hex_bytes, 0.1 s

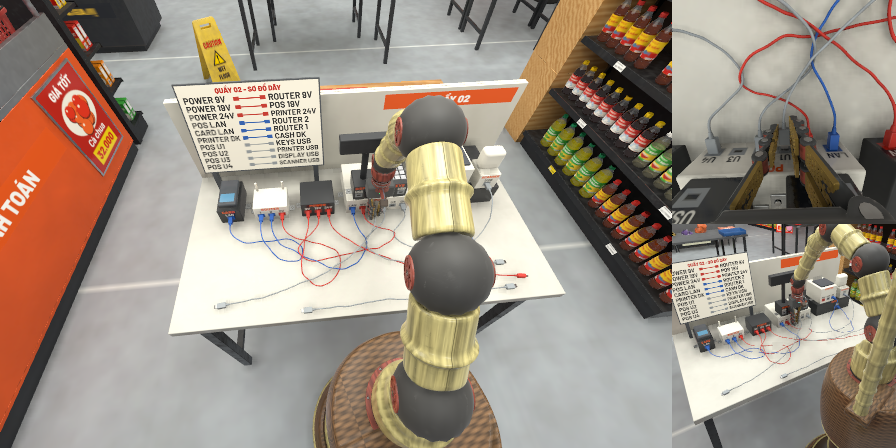R 149 890 684, 0 100 5, -99 0 -10, 17. Base. Camera 1734, 0 82 58, 100 0 0

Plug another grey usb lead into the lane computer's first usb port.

7DC8007FB800800800FF2800800800
